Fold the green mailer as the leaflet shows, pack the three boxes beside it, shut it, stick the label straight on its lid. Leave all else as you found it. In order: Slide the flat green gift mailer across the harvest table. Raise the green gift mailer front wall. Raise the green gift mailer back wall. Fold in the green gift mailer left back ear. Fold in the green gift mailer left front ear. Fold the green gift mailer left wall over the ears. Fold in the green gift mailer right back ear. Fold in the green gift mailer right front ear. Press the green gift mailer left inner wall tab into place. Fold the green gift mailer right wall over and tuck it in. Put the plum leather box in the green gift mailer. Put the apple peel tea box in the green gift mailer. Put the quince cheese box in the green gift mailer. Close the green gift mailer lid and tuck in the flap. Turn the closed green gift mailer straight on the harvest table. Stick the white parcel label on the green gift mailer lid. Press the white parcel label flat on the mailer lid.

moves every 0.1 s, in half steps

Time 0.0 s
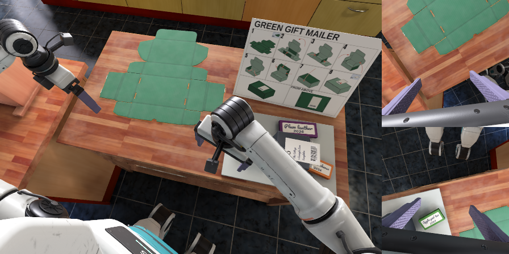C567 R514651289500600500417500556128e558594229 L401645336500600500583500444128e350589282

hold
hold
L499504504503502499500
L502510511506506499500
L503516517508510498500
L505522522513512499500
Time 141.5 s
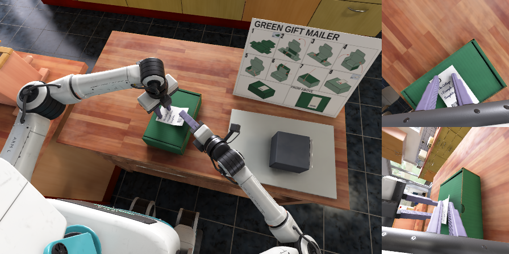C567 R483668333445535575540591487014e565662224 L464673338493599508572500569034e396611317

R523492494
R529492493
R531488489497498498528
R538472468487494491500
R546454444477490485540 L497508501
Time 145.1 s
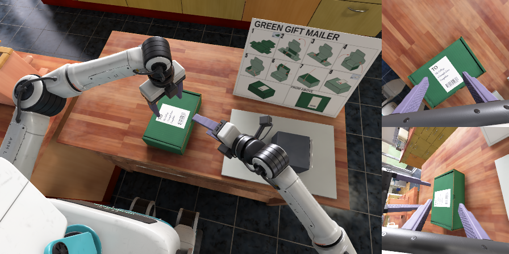C567 R500653316444558559555579473070e578636216 L471655335493599508572500569090e404600313

hold
hold
hold
hold
hold
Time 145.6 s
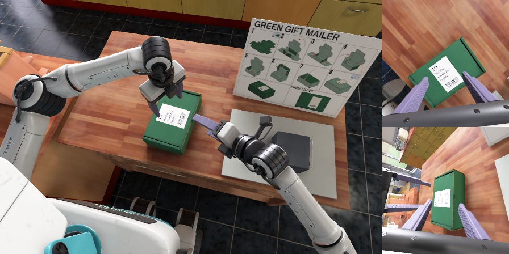C567 R500653316444558559555579473070e578636216 L471655335493599508572500569090e404600313

done
